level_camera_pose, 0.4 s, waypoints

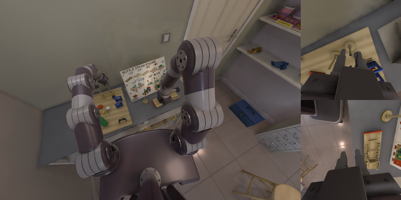R 90 634 356, 0 100 1, -49 0 87, 24. L -390 691 583, 5 97 23, 98 0 -21, 28. Base. Camera 837, 0 85 52, 100 0 0
R523658339500600501451500587024 L402673396505597523598500479028 B500500500

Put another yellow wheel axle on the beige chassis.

L403679396505597523598500479028
